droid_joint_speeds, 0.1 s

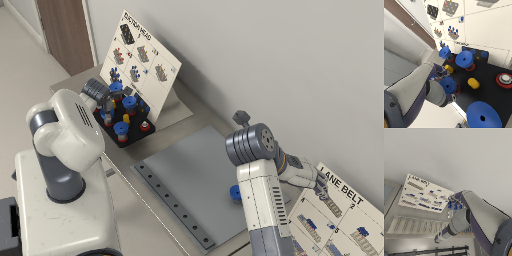R joints 100 34 -58 110 -106 112 -114, 501 -117 518, 0 0 -100, 100 0 0, 96, tips 15 -12 123, 21 106 124, 4 106 125, -13 107 122, -28 104 102. L joints -29 27 59 106 17 -79 40, 199 705 102, 0 0 -100, -16 -99 0, 39, tips 18 -20 124, 24 -73 126, 5 -74 126, -9 -41 58, -21 -40 52. Torso joints 840. Base. Camera 122 -775 1445, 18 69 -70, 96 -28 -3

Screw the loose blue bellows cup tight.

[0.00, 0.00, 0.00, 0.00, 0.00, 0.00, 0.00, 0.00, 0.000, 0.000, 0.000, 0.000, 0.000, 0.000, 0.000, 0.000, 0.000, 0.000, 0.000, 0.000, 0.000, 0.000, 0.000, 0.00, 0.00, 0.00, 0.00, 0.00, 0.00, 0.00, 0.56, -0.001, 0.029, 0.001, -0.002, -0.027, 0.000, 0.001, -0.027, 0.001, 0.000, 0.000, 0.000, 0.000, 0.000, 0.000, 0.000, 0.000, 0.000, 0.00]
